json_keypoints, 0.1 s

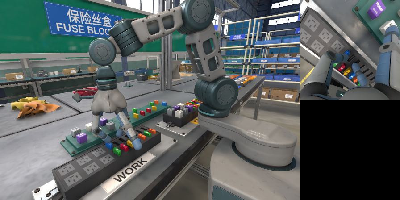R 443 263 82, 0 1 -100, -5 -100 -1, 22, tips 0 -20 157, 121 0 141, 0 21 157, -122 0 140. Base. Camera 69 504 326, 62 -73 -29, -77 -64 -4
{"arm": {"points": [442.4, 262.4, 201.9, 443.9, 284.5, 82.0, 441.7, 242.3, 81.7], "thumb": [0.0, -19.9, 156.8], "index": [121.1, 0.0, 140.9], "middle": [0.0, 21.3, 157.3], "ring": [-122.1, 0.0, 140.0]}, "base": [0.0, 0.0, 0.000]}

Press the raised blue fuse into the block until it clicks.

{"arm": {"points": [442.2, 262.1, 187.8, 443.4, 284.7, 67.9, 441.1, 240.4, 67.7], "thumb": [0.0, -21.5, 157.8], "index": [124.3, 0.0, 138.1], "middle": [0.0, 21.5, 157.3], "ring": [-123.8, 0.0, 138.2]}, "base": [0.0, 0.0, -0.001]}
